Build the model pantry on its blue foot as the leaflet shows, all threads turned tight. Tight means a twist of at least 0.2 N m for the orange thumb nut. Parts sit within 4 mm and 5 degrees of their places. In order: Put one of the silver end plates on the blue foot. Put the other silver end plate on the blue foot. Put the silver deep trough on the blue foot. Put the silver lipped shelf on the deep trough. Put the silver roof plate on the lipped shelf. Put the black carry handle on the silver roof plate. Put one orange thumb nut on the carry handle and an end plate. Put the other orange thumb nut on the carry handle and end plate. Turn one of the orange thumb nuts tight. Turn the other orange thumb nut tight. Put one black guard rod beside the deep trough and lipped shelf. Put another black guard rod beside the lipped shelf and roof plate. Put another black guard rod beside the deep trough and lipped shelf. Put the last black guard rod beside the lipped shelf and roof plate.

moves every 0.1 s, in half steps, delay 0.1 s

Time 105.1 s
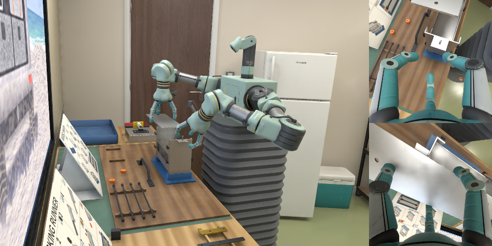C513 R475586641498600505531505405124t500417646i556528651m441529652e470535708 L507590570460575552546467583056t500536646i531482646m469482647e591565508

R518498488
R535500475
R549502464
R554502460
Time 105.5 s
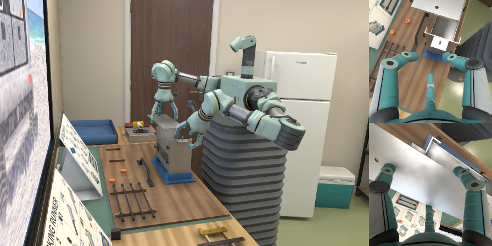C513 R477586640498600505531505405124t500417646i556528651m441529652e470535706 L507590570460575552546467583056t500536646i531482646m469482647e591565508

R554502458
R550502461498500500500e502502448
R539502472
R525502484
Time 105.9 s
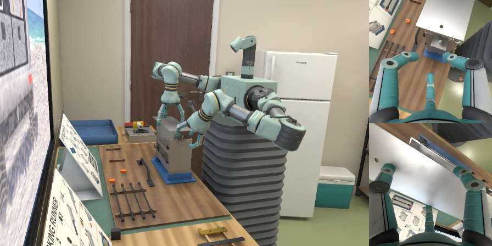C513 R486587632497600505531505405124t500417646i556528651m441529652e470533698 L507590570460575552546467583056t500536646i531482646m469482647e591565508

R513502495496500499500
R508504498
R506504501
R504504501
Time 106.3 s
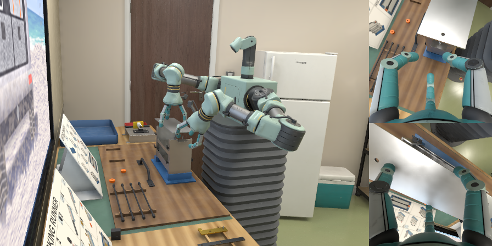C513 R488588630498600504531504405124t500417646i556528651m441529652e470534695 L507590570460575552546467583056t500536646i531482646m469482647e590565508

R502504501498500499500
hold
R501504504
R501504504
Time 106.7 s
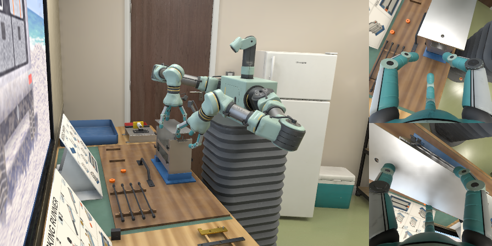C513 R489590630498600503531503405124t500417646i556528651m441529652e470536695 L507590570460575552546467583056t500536646i531482646m469482647e591565508

hold
hold
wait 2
R502498501
R502500501
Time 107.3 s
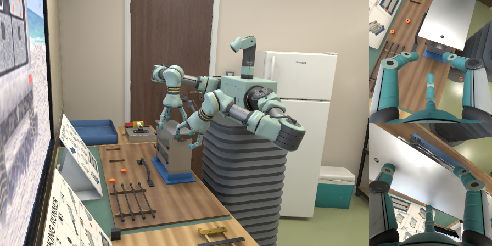C513 R489591630498600503531503405124t500417646i556528651m441529652e470537695 L507590570460575552546467583056t500536646i531482646m469482647e591565508

R503502503
R503504503500502500500
hold
R502502501500500502500
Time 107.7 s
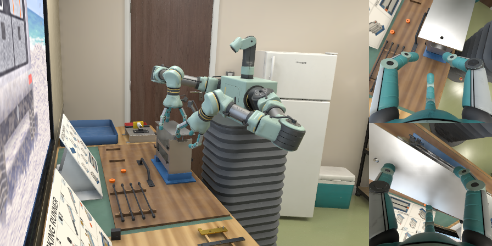C513 R489592630498600503530504405124t500417646i556528651m441529652e470537695 L507590570460575552546467583056t500536646i531482646m469482647e591565508

R502500501500500502500
hold
R503498503
R501496504500500500500
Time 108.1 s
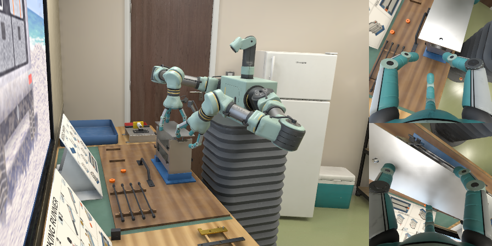C513 R489593630497600504530505405124t500417646i556528651m441529652e470537695 L507590570460575552546467583056t500536646i531482646m469482647e591565508

hold
R500496502
R502496501
R504496499
R504496501
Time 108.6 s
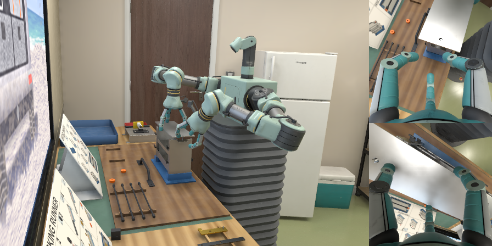C513 R489593630498600504530505405124t500417646i556528651m441529652e470537694 L507590570460575552546467583056t500536646i531482646m469482647e591565508

R503496503
R503496505500500500500
R501498504
hold
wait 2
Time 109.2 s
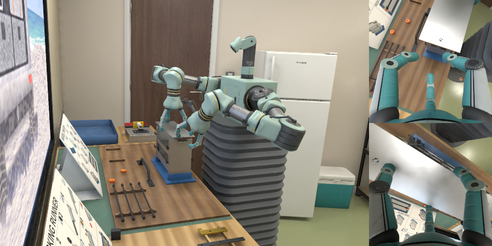C513 R489593630498600505530505405124t500417646i556528651m441529652e470537694 L507590570460575552546467583056t500536646i531482646m469482647e591565508

hold
R503500503500500500500
R503504503502500501500
R503508503504500501500
R500510502504500501500
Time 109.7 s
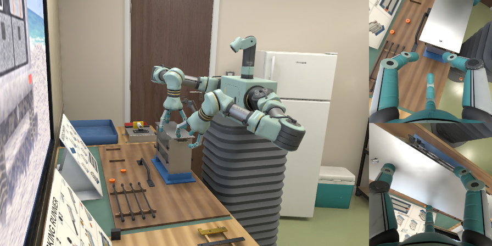C513 R489594630497600506530507405124t500417646i556528651m441529652e470538694 L507590570460575552546467583056t500536646i531482646m469482647e591565508

R500506502
R500504502
R500502502
R501502504
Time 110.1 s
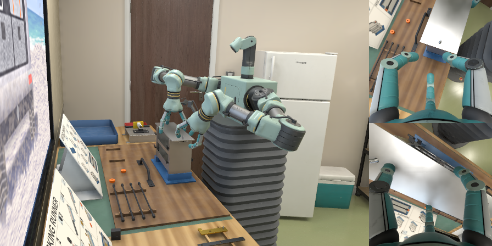C513 R489596630497600508530508405124t500417646i556528651m441529652e470538692 L507590570460575552546467583056t500536646i531482646m469482647e591565508

hold
R503498503
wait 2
R502498501500500500500i485495501m515495502
Ri493500501m508499501
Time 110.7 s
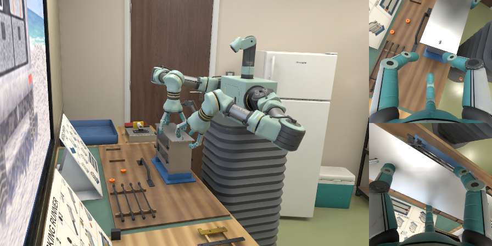C513 R489596630497600508530508405124t500417646i556528651m441529652e470539692 L507590570460575552546467583056t500536646i531482646m469482647e590565508

Rt500501500i505507499m497506499
Ri513512497m489510496
Ri515512496m488511495
Ri511508496m491508496
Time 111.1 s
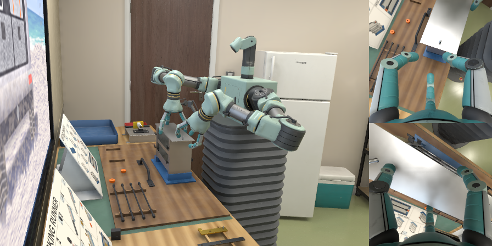C513 R489596630497600508530509405131t500418646i560533650m438533651e470539692 L507590570460575552546467583056t500536646i531482646m469482647e590565508

hold
hold
hold
R501472504t500512500i493496500m507496500
R498446500500504500500t500513500i489494500m510495500e506464501
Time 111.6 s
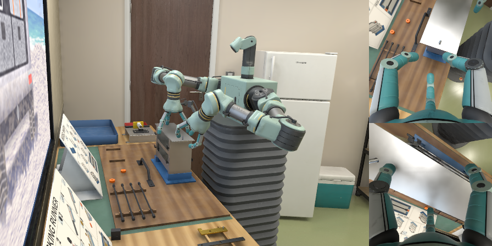C513 R489596630497600508530509405142t500418646i571540646m430540647e470539692 L507590570460575552546467583056t500536646i531482646m469482647e590566508

R484434494496522499500t500512500i490494500m510495500e509456502
R469442483493544498500t500508500i490495500m509495499e507464502
R457462475491560496500t500506500i490495500m509495499
R450478473490568494500t500505500i490495500m509495500
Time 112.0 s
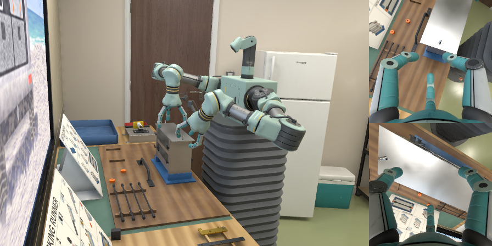C513 R487588628498600507522507403120t500432647i559534647m441534647e471533693 L507590570460575552546467583056t500536646i531482646m469482647e590565508

R448490471490570494500t500505500i490494500m510494500
R448494471490570494500t500506500i490494500m511494500
R448494471491570496500t500507500i490494500m510494500
R448494471491570496500t500508500i490494500m510494500
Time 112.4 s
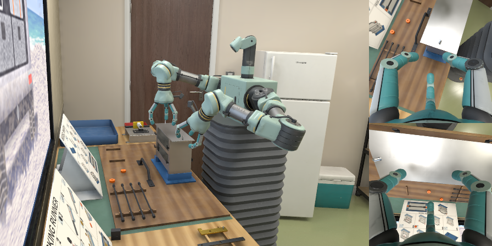C513 R478586623503600502484502401098t500439647i547527647m453528647e471530693 L507590570460575552546467583056t500536646i531482646m469482647e591565508

R448494471491570496500t500509500i490494500m510494500
R448496471493572496500t500509500i490494500m510494500e502504483
R448500471493572496500t500508500i489494500m510494500
R448506471493572496500t500511500i495497500m504497500
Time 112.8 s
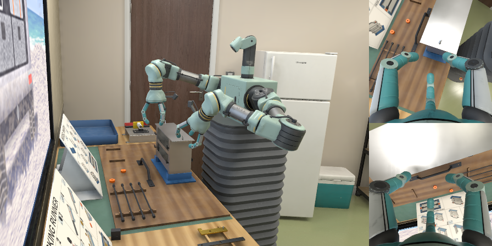C513 R470585618505600496448499415073t500449647i536521647m464521647e472529691 L507590570460575552546467583056t500536646i531482646m469482647e591565508

R450520473493570496500t500512500i495497500m505497500
R453536474495568495500t500512500i497498500m504498500
R464570480495560497500t500502499i495497499m505497499
R474602486497550497500t500511497i484491494m517490494
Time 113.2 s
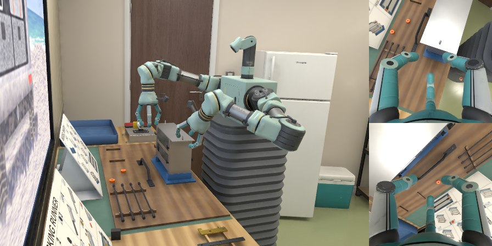C513 R462588613506599490419499442054t500462647i529517647m471517647e472531688 L507590570460575552546467583056t500536646i531482646m469482647e590565508

R486628495498538499500t500502499i497498499m502499499
R494634499498528499500t500512498i489494496m511494496
R500622502498518500500t500500502i508505503m492505503
R503600503498512500500
